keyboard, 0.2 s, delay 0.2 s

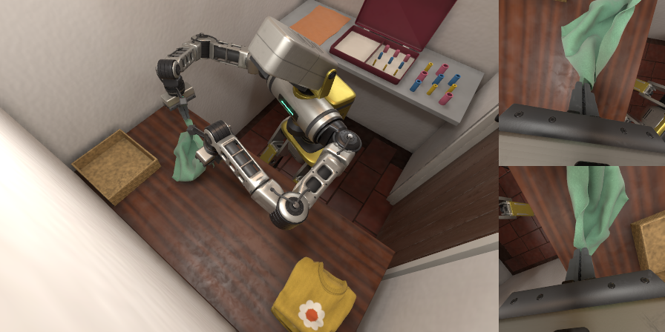R -225 787 690, 10 99 -8, -75 2 -66, 2. L -113 787 484, -20 97 16, 69 2 73, 2. Base. Camera 1811, 3 86 51, 100 -3 0

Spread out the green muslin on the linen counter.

R> x2 L> s1 x2
